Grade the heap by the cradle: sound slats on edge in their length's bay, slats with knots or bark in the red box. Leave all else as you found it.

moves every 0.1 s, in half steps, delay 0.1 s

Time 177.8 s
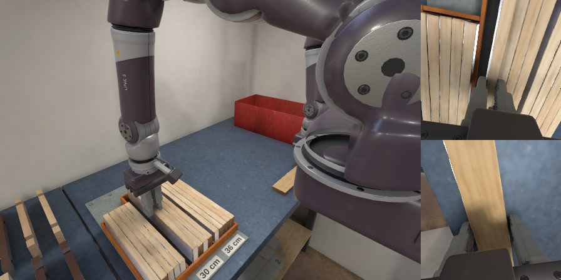C526 R583618412500600500430500572046e580491418 L461605350500600501571500571028e477480338

R501498498500500500490
R501492498500500500490
R500482500500500500490 L503498499
R494466506 L503490499
R487450513 L502480497
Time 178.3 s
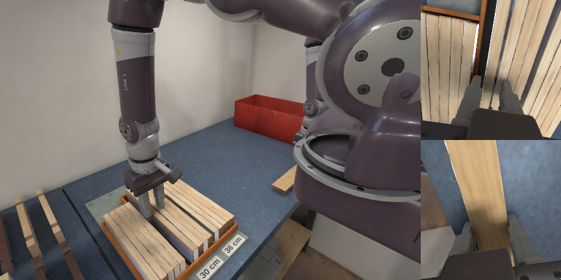C526 R583616412500600500430500572046e580489417 L461605350500600501571500571028e477480338

R476442515498506499500 L504468498
R466444509493514496500 L506458499501500498500
R457456493488524492500 L516454505506500494500
R454468472484536492500 L531456511511500490500
R455476456481544490500 L548458517514500485500
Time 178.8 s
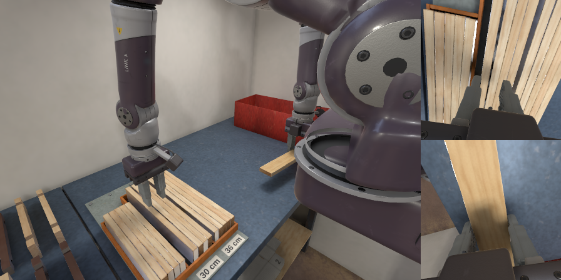C526 R574603413504600495440506580046e575476414 L463596351502600504571496571028e480473336

R453476448478548490500 L567458522519500479500
R454476443475550491500 L578458527524502475500
R451476444473550494500 L581460529526502474500
R452478445473550497500 L580460531525500476500
R450478445472550499500 L580458531526500474500
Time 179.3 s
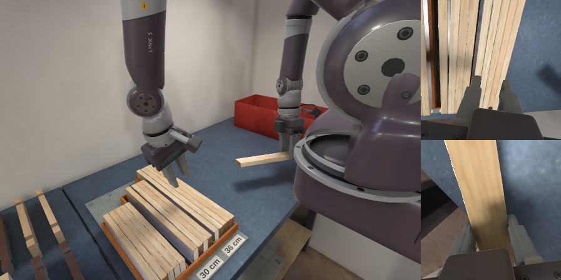C526 R562597399506596473480528594046e565473408 L481586357520596521568471568028e486464333

R449478447473550501500 L581458529525500473500
R447476446473550504500 L580458528525500473500e512486496
R447476446472552506500 L580456528525500476500e512488500
R447476446473552509500 L581456527525500476500e512492500
R446476448473552511500 L578464527524500475500e508500505
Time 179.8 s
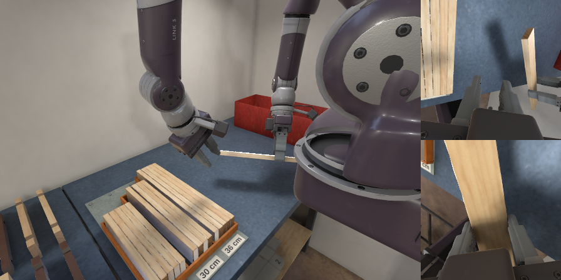C526 R548592386488587453522549585046e564473405 L501575365539583540558444559028e491460331

R446476450475550512500 L569476526520502480500
R447476453477548513500 L558492528515502484500
R449476454478546515500 L545514530508500491500
R458480463482538512500 L536528529503500495500
R472486474488528511500 L531534525
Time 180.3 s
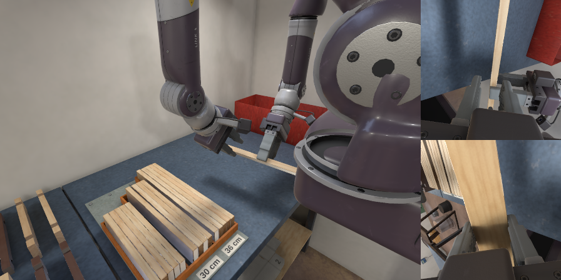C526 R534586373458575448547566558046e565474399 L515573372549572550550430551028e493462335

R485490486493516507500 L526530522
L522526517
R501498498 L517520514
L512514508
L507506504
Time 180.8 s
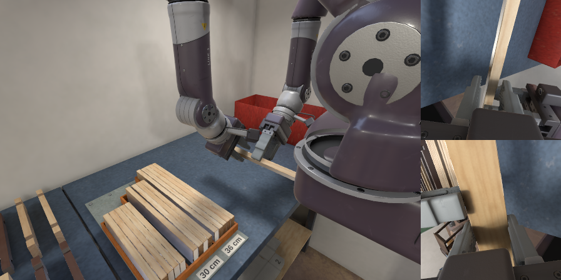C526 R531584371450571449550571550046e566475396 L521580377550571550550430550028e495470343

hold
hold
hold
L501498498502500501472
hold
hold
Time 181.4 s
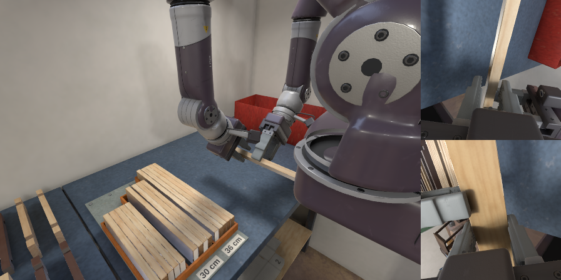C526 R531584371451571449550571551047e566475396 L521581378550571550550429550014e495471344

L501500498500500500500
hold
hold
R501498498500500500517
hold
hold
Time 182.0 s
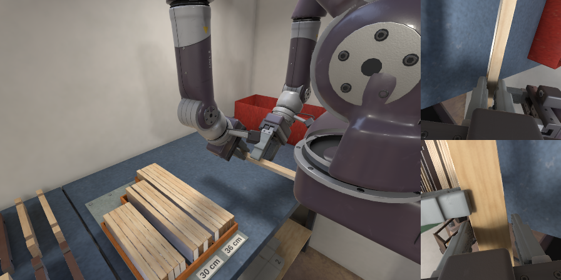C526 R531585371451571450550570551063e566475396 L521581378550571550550429550013e495471344

hold
R503498499
R508490505
R516480513 L499496497
R525466528505502496500 L492494490499500502500
R533456545511500490500 L476492482495500504500
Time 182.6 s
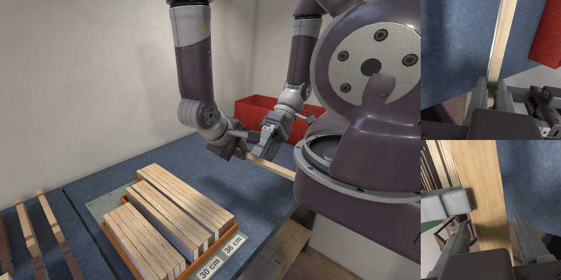C526 R532583372450571450550571551063e567473397 L521581378550571550550429550013e495471344

R535450564521500478500 L444494465487500513500
R533450574530500469500 L410502451479500522500
R528452581535500465500 L386512440471500529500
R524458576535500465500 L374520437466500533500
R517468561528500473500 L368522435464500536500
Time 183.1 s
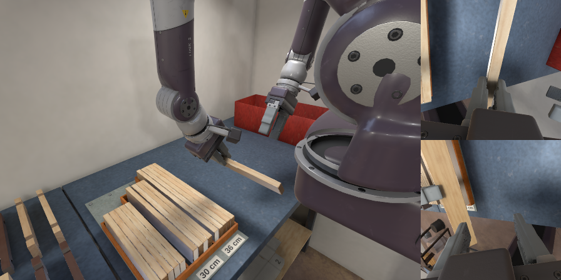C526 R540571389465587465561549562063e576454394 L504581368540583540559444558013e491465336

R511480541519500482500 L368520435464498536500
R507490522511500490500 L368520435464498536500
L372520436466500537500
R503498499 L389524446471500534500
L413530457475500527500
